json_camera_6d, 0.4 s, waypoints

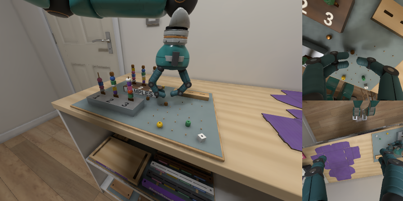R 292 -189 -64, 0 88 48, -83 -27 49, 126, tips 0 -75 146, 12 74 147, -12 74 147. L 53 -14 328, -5 88 48, 100 5 1, 16, tips 0 17 129, 12 -16 131, -12 -15 131. Base. Head 34 29. Camera 192, 0 -88 -48
{"right": {"position": [0.292, -0.189, -0.064], "rotation": [-0.560, 0.397, -0.727, -0.829, -0.270, 0.490], "gripper": 0.126, "thumb": [0.000, -0.075, 0.146], "index": [0.012, 0.074, 0.147], "middle": [-0.012, 0.074, 0.147]}, "left": {"position": [0.053, -0.014, 0.328], "rotation": [0.017, -0.477, 0.879, 0.999, 0.049, 0.007], "gripper": 0.016, "thumb": [0.000, 0.017, 0.129], "index": [0.012, -0.016, 0.131], "middle": [-0.012, -0.015, 0.131]}, "base": [0.000, 0.000, 0.000], "head": [0.593, 0.504]}

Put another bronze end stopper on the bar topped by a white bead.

{"right": {"position": [0.292, -0.189, -0.064], "rotation": [-0.560, 0.397, -0.727, -0.829, -0.270, 0.490], "gripper": 0.126, "thumb": [0.000, -0.075, 0.146], "index": [0.012, 0.074, 0.147], "middle": [-0.012, 0.074, 0.147]}, "left": {"position": [0.052, 0.019, 0.349], "rotation": [0.016, -0.477, 0.879, 0.999, 0.047, 0.008], "gripper": 0.016, "thumb": [0.000, 0.017, 0.129], "index": [0.012, -0.016, 0.131], "middle": [-0.012, -0.016, 0.131]}, "base": [0.000, 0.000, 0.000], "head": [0.593, 0.503]}
